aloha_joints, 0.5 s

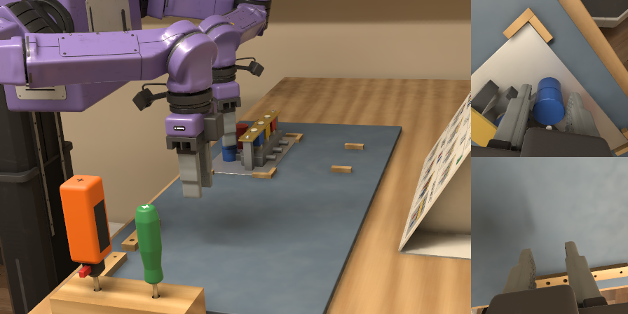R joints 128 83 50 115 -54 -104 66, 430 -391 127, 0 0 -100, -6 -100 0, 35. L joints 77 27 91 120 -67 -111 -16, 351 18 67, 1 0 -100, -59 81 0, 40. Torso joints 742. Base. Camera 807 -1419 558, -27 90 -34, 96 27 -7
[1.337, 0.479, 1.586, 2.091, -1.171, -1.942, -0.273, 0.42, 2.236, 1.456, 0.869, 2.002, -0.950, -1.819, 1.150, 0.37, 0.742, 0.000, 0.000, 0.000]

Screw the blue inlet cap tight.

[1.262, 0.492, 1.649, 2.106, -1.171, -2.020, -0.829, 0.00, 2.236, 1.456, 0.869, 2.001, -0.949, -1.819, 1.149, 0.37, 0.741, 0.000, 0.000, 0.000]
